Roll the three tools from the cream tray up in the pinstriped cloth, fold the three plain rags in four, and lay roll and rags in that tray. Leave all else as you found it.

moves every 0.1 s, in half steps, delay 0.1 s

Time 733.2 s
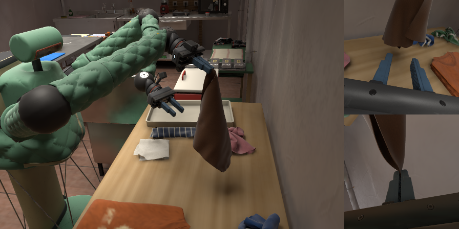C527 R530573465566534433571500570002e420570401 L503624494565538434429500429035e462556647

hold
hold
hold
hold
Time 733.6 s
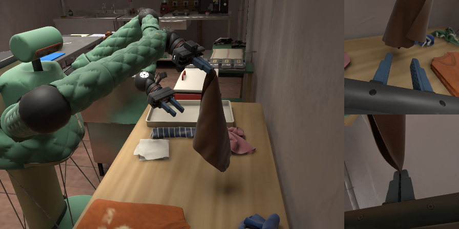C527 R530573465566534433571500570002e420570401 L503624494565538434429500429035e462556647

hold
hold
hold
hold
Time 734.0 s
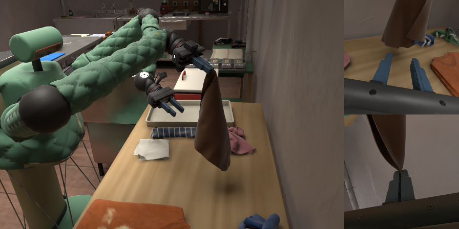C527 R530573465566534433571500570002e420570401 L503624494565538434429500429035e462556647

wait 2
R496496505500498500500 L498496506500502500500
R496496505500496500500 L497494510500506500500
R492496506500492500500 L497492519500514500500e495506527
R491496508500490500500 L499492526502520501500e492508538
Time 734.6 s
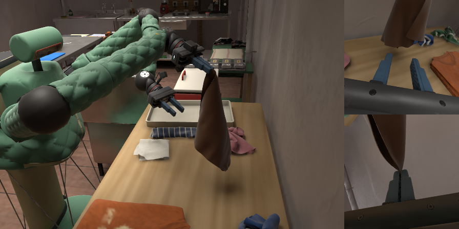C527 R530573465568534435569500572002e419570400 L503624495563538432427500432035e461556651

R490496509497488500500 L501492527502524501500e497524550
R488496511497486500500 L502494525503528503500e502534551
R488498511500484500500 L505496522503528503500e503530544
R490496509500484500500 L506494518502528501500e497514529
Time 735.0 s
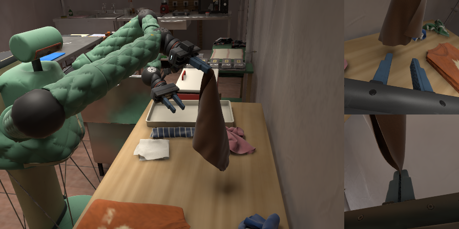C527 R528573467574534441562500578002e416571396 L504623500549540423416500446035e459560662

R488496508500484500500 L507496511503528500500e488488508
R487496510500484500500 L506496508503528500500
R487496510500484500500 L506494502502530501500
R488496511500484500500 L510496501503530503500
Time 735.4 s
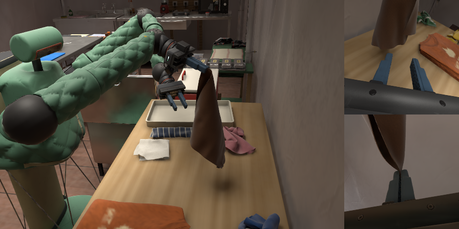C527 R526573469580534450553500585002e412574392 L506623502532542415406501465035e455554662

R490496512500484500500e489510485 L515500497504528501500
R488498511500484500500 L518500491503528500500
R488498511500484500500 L523504485503528500500
R490498512500482500500 L528506482503528500500e516490425
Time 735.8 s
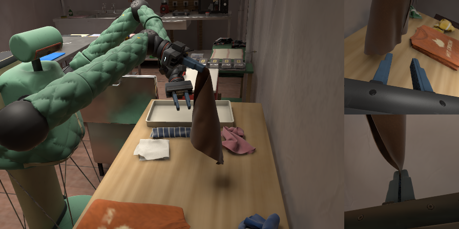C527 R524573470585534460542500591002e408576389 L509623500512544411401500486035e451543650

R488496511500484500500 L533506476503528500500e526504422
R487496513500484500500 L534508471504528501500e531514419
R488494511500484500500 L531508472504526501500e534520422
R491496508500486500500 L529506475503520500500e534526432
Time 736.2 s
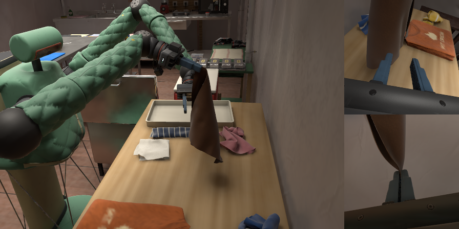C527 R522573472589534470531500595002e404578385 L517625494493546412400500507035e455543635

R492496509500490500500 L522502480501514498500e529526446
L513502487500510500500e524524462
R495496506
R496496505 L499496502
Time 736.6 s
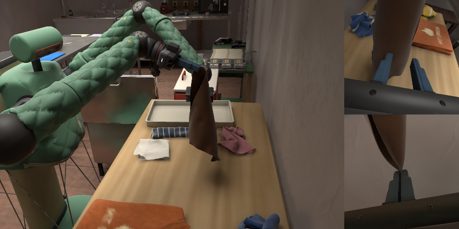C527 R521573473591535476526500597002e403579384 L521627490485547413401500517035e458545629

hold
hold
hold
hold
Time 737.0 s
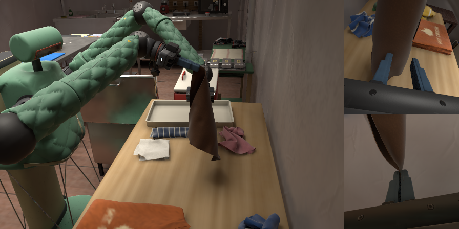C527 R521573473591535475526500597002e403579384 L521627490484547413402500518035e458545628

hold
R497498503
hold
hold
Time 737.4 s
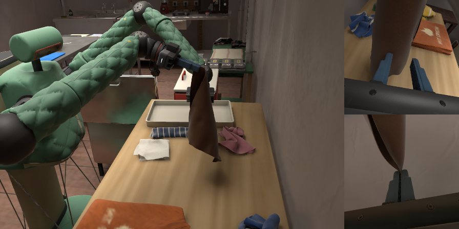C527 R521573473591535475526500597002e403579384 L521627490484547413402500517035e458545628

hold
hold
hold
hold
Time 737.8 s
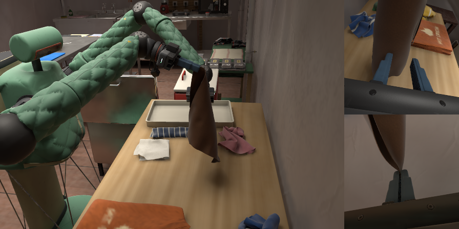C527 R521573473591535475526500597002e403579384 L521627490485547413402500517035e458545629

hold
hold
hold
hold
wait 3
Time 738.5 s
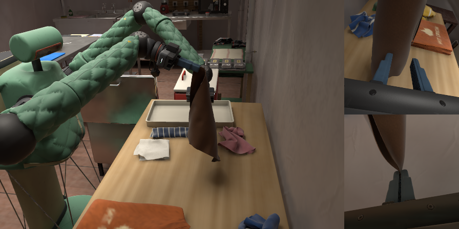C527 R521573473591535475526500597002e403579384 L521627490485547413402500517035e458545629

hold
hold
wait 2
L496496507498496499500
L493494512498492499500
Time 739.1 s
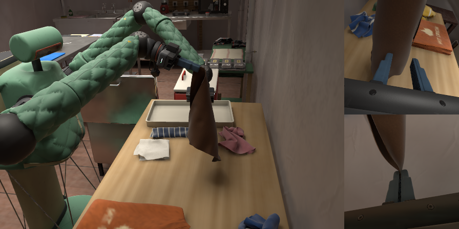C527 R521573473591535475526500597002e403579384 L521627490486547413401500516035e458545629

L488490521497486500500
L483488527497482500500
L480488530497476500500
L477488528497472500500
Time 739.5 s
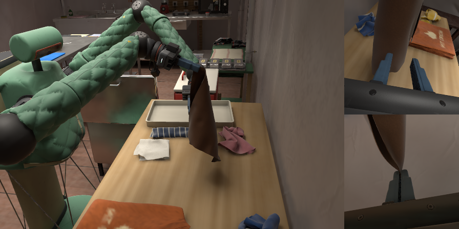C527 R521573473591535475526500597002e403579384 L518625495497545411400500503035e455543639

R499496502 L475490521496470499500
L474492512496470499500
L475496505496470499500
L473494501496470499500
